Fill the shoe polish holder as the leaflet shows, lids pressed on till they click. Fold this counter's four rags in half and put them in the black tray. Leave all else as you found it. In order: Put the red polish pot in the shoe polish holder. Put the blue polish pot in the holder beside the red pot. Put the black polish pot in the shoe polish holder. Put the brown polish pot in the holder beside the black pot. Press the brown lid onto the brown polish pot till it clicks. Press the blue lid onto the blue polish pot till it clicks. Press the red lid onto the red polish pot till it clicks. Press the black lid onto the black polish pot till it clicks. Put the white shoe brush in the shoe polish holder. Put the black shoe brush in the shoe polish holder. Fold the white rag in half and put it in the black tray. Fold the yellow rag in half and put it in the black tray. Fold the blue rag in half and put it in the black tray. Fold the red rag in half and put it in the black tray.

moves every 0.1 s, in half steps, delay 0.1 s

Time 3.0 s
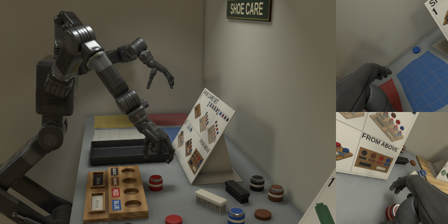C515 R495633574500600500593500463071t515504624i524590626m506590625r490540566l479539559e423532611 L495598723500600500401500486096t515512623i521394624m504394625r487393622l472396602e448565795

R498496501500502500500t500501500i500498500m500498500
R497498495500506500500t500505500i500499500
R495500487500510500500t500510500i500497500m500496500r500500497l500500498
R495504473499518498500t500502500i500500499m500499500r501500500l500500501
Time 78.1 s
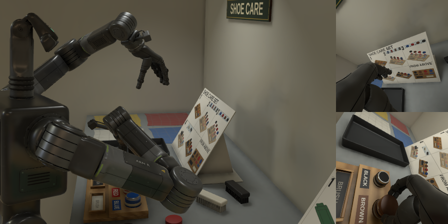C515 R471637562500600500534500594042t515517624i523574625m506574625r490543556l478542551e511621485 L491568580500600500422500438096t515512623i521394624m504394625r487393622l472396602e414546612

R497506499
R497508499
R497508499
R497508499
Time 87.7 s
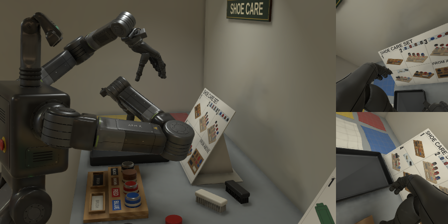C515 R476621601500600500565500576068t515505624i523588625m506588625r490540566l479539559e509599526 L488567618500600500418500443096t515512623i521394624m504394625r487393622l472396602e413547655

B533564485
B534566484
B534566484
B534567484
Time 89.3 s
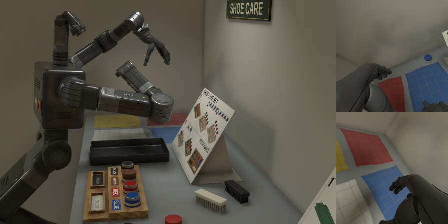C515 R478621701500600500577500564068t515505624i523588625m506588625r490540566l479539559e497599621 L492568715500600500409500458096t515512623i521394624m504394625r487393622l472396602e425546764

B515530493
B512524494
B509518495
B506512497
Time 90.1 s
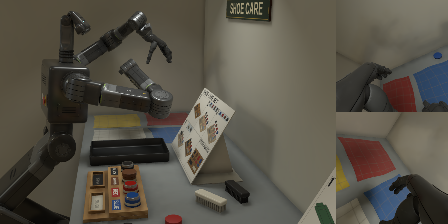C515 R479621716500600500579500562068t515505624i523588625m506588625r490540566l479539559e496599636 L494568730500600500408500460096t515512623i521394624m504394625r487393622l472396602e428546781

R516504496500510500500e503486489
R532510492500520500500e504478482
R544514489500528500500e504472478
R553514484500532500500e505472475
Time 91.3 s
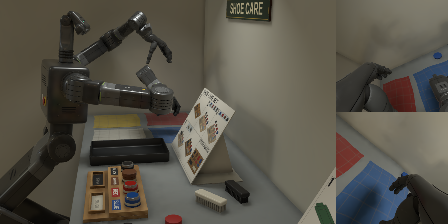C515 R505629709499600500599501513068t515505624i523588625m506588625r490540566l479539559e497593629 L494568730500600500408500460096t515512623i521394624m504394625r487393622l472396602e428547781

R557518484500536500500
R560514485500536500500t500505500i500498500m500498500r500500499
R561510487502534499500t500501500i500499500m500499500r500500501
R561508487503534496500t500504500i500498500m500498500r500500499
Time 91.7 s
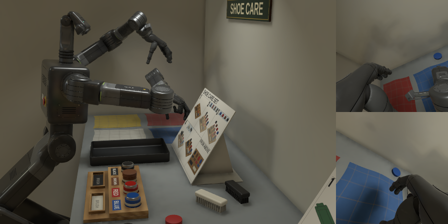C515 R517633705500600500599500489067t515506624i523588625m506588625r490540566l479539559e497593630 L494568730500600500408500460096t515512623i521394624m504394625r487393622l472396602e428546781

R561508487503534496500t500499500i501500500m500501500r500500501
R562506486504536495500m500501500
R563506488505536497500t500498500i500501500m500501500
R563506488505536497500
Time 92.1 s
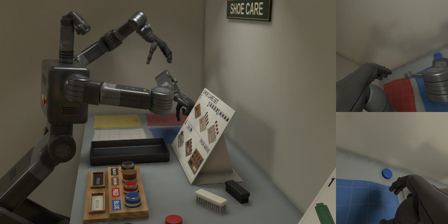C515 R529634703502600502594499466065t515507624i524587625m506588625r490540566l479539559e497594632 L494568730500600500408500460096t515512623i521394624m504394625r487393622l472396602e428546781

R562506488504534498500e499496525
R562506486503534496500
R562506488504534495500
R562508486504536495500
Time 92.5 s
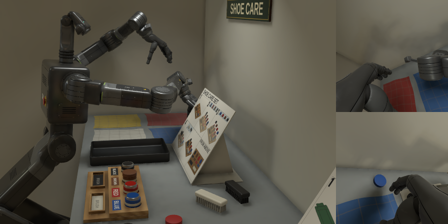C515 R543636700504600504582499442066t515506624i524587625m506588625r490540566l479539559e497594638 L494568730500600500408500460096t515512623i521394624m504394625r487393622l472396602e428546781

R563510488504534498500
R566520488502524499500
R564530489501512497500
R552530491501504497500
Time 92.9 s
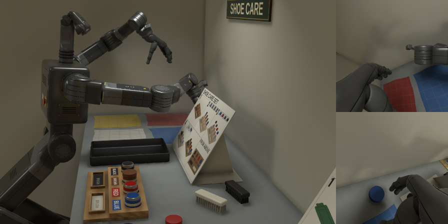C515 R557640698506600506569500427066t515506624i524587625m506588625r490540566l479539559e496595646 L494568730500600500408500460096t515512623i521394624m504394625r487393622l472396602e428546781

R535522493
R516510496
R504502498
hold
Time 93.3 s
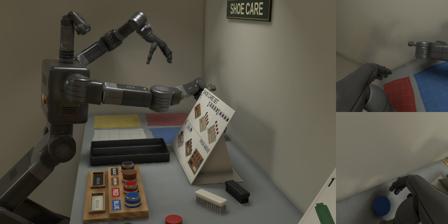C515 R563644697506600506568500427066t515506624i524587625m506588625r490540566l479539559e495596648 L494568730500600500408500460096t515512623i521394624m504394625r487393622l472396602e428546781

hold
hold
R498500501
R500504500498500501500
R501510502498498501500
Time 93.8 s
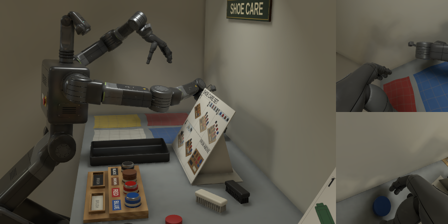C515 R563644697507600506568500427066t515506624i524587625m506588625r490540566l479539559e495596648 L494568730500600500408500460096t515512623i521394624m504394625r487393622l472396602e428546781

R501516502497498504500
R501518502497498504500
R501520502497498504500
R503520501496496502500
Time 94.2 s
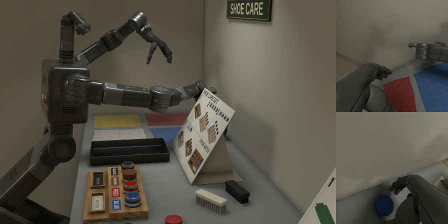C515 R564648697504600504569500428066t515506624i524587625m506588625r490540566l479539559e494597651 L494568730500600500408500460096t515512623i521394624m504394625r487393622l472396602e428546781

R502518504
R501514502498498501500
R500508500
hold
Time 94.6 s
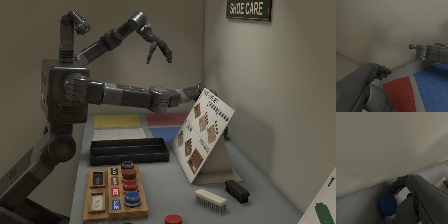C515 R565652697503600503570500429066t515506624i524587625m506588625r490540566l479539559e493598653 L494568730500600500408500460096t515512623i521394624m504394625r487393622l472396602e428546781

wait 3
Rt500503500i500498500m500497500
Rt500505500i500495500m500495500
Rm500495500
Rt500504500i500495500m500495500
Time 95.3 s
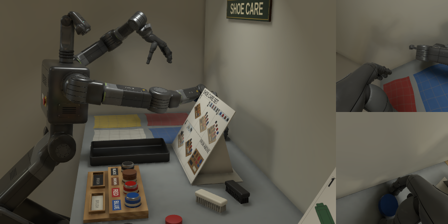C515 R565652697503600503570500429059t515510624i524584625m506584625r490540566l479539559e493599653 L494568730500600500408500460096t515512623i521394624m504394625r487393622l472396602e428546781

Rt500504500i500495500m500495500
Rt500504500i500495500m500495500
Rt500504500i500495500m500495500
Rt500504500i500495500m500495500
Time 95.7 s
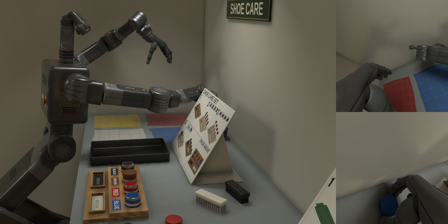C515 R565652697503600503570500429049t515514624i524578626m506578625r490540566l479539559e493599653 L494568730500600500408500460096t515512623i521394624m504394625r487393622l472396602e428546781

Rt500504500i500495500m500495500
Rt500501500i500499500m500499500
Rt501515498i499494499m500494498r500500498l500500499
Rt502529493i499488497m500488496r500500497l500500497
Rt503538488i498482495m500483494
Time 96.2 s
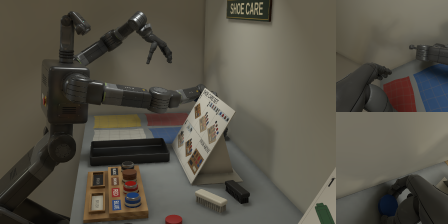C515 R565652697503600503570500429044t515516625i524575626m506575625r490540565l479539559e493599653 L494568730500600500408500460096t515512623i521394624m504394625r487393622l472396602e428546781

Rt503536489r500500497l501500497
Rt503537488i498480495m499481493r500500497
Rr500500497l501501498
Rm499481494r500500497l500501498
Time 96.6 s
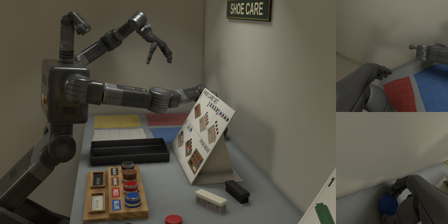C515 R565652697503600503570500429041t515518624i524575625m506575625r490540562l479539555e493599653 L494568730500600500408500460096t515512623i521394624m504394625r487393622l472396602e428546781

hold
R496492500r500501497l500500498
R494480501
R488460502r500501498l500501498e507478492
R479438502
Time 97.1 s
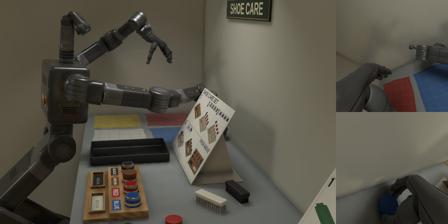C515 R564651697503600503570500429041t515518624i524575625m505575625r490541558l479540553e494598653 L494568730500600500408500460096t515512623i521394624m504394625r487393622l472396602e428546781

R463432506498496501500r500501499
R442438510501488502500
R424452514500482500500
R413462514500480500500r499501499
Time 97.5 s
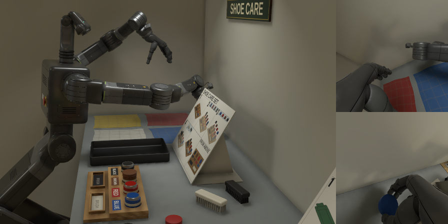C515 R558639699503600503573500431041t515518624i524575625m505575625r490542557l478541551e496593648 L494568730500600500408500460096t515512623i521394624m504394625r487393622l472396602e428546781

R407470516498480501500
R405472517499478503500e505484470
R405472520501478502500e506460477
R404470518501478502500e506438481
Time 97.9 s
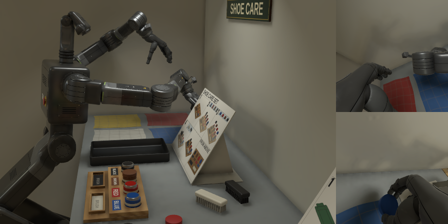C515 R539632702503600503582499443041t515518624i524575625m505575625r490542556l478541551e497590638 L494568730500600500408500460096t515512623i521394624m504394625r487393622l472396602e428546781

R405472513500478500500e502432483
R412474505498476501500e501436479
R420474494499472503500e498432470
R427478481499468503500e495432460
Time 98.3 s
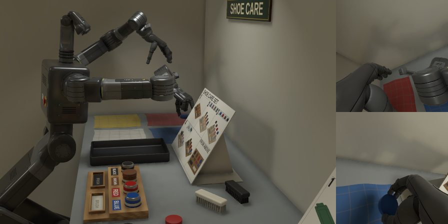C515 R523628705503600503589499455041t515518624i524575625m505575625r490542556l478541551e497581635 L494567730500600500408500460096t515512623i521394624m504394625r487393622l472396602e428546781

R430476473501466502500e492442454
R433478470501466502500e493464447
R434478469499466503500
R437478470498466501500
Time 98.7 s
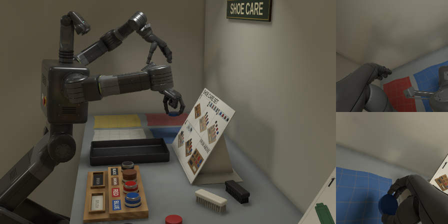C515 R510624700502600504597499475041t515518624i524575625m505575625r490542556l478541551e496570627 L494568730500600500408500460096t515512623i521394624m504394625r487393622l472396602e428546781

R447480476500472500500
R460486483500480500500
R475492490500488500500
hold
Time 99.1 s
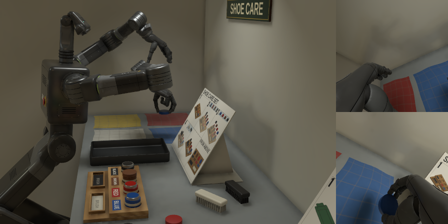C515 R499621695501600504600499494041t515518624i524575625m505575625r490542556l478541551e495568619 L494568730500600500408500460096t515512623i521394624m504394625r487393622l472396602e428546781

hold
hold
hold
hold
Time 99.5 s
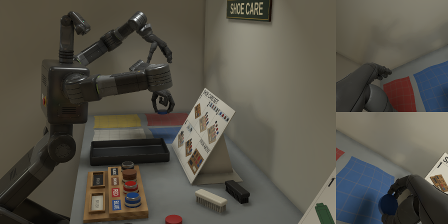C515 R498620695501600504600499497041t515518624i524575625m505575625r490542556l478541551e495568618 L494568730500600500408500460096t515512623i521394624m504394625r487393622l472396602e428547781

hold
R498496501
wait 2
R498498501 B500498496
B499489485
B498477469
B496465453
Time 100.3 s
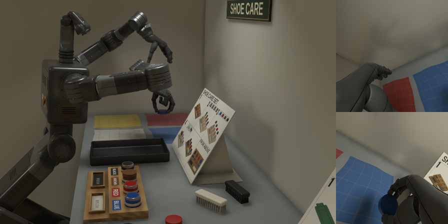C515 R499620693501600503600499495041t515518624i524575625m505575625r490542556l478541551e494568615 L495568728500600500408500462096t515512623i521394624m504394625r487393622l472396602e430546779

B495456441
R500498491501500502500i497479495m501481494r500501499 B494449433
B493446428
B492446428
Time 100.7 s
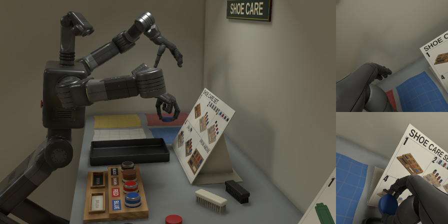C515 R504620656501600503598500479041t515518624i524574625m506575625r490543556l478541551e487568581 L506568692500600500403500477096t515512623i521394624m504394625r487393622l472396602e450546753

B493449431
B494455440
R497498504 B496465452
B497476467
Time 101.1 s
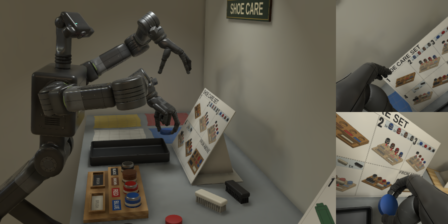C515 R502620612501600504592500460041t515518624i524574625m507575625r490543556l478541551e471568543 L511567646500600500400500497096t515512623i521394624m504394625r487393622l472396602e468546719

B499488483
hold
R498498505
hold
